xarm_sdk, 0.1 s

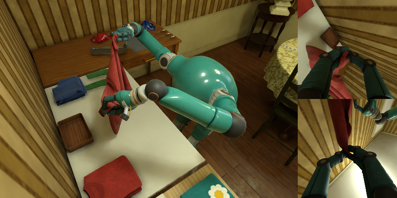R 461 -156 531, 66 69 29, -72 69 -1, 0, tips 0 -7 146, 12 5 147, -12 5 148. L 650 111 403, 61 -57 -55, 50 -26 83, 0, tips 0 3 145, 12 -4 147, -12 -5 148. Base. Camera 764 636 958, -36 -61 -71, -86 51 -1
right.set_servo_cartesian([461.4, -156.3, 530.8, -2.7, 73.0, 43.6])
right.set_gripper_position(0)
right.move_thumb(0.0, -7.2, 145.7)
right.move_index(11.5, 5.0, 146.9)
right.move_middle(-11.5, 5.0, 147.5)
left.set_servo_cartesian([649.8, 111.4, 402.9, 123.6, 7.0, 51.6])
left.set_gripper_position(0)
left.move_thumb(0.0, 3.4, 145.2)
left.move_index(11.5, -3.8, 147.0)
left.move_middle(-11.5, -5.5, 147.9)
base.move(0.0, 0.0, 0.0)

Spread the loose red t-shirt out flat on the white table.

right.set_servo_cartesian([464.9, -150.1, 517.5, -18.2, 73.3, 28.8])
right.move_thumb(0.0, 24.1, 125.6)
right.move_index(11.5, -18.5, 133.3)
right.move_middle(-11.5, -20.4, 133.0)
left.set_servo_cartesian([653.6, 144.6, 409.0, 123.1, 6.9, 54.1])
left.move_thumb(0.0, -26.2, 125.0)
left.move_index(11.5, 21.5, 131.9)
left.move_middle(-11.5, 21.3, 132.0)
base.move(0.0, -0.1, 0.0)
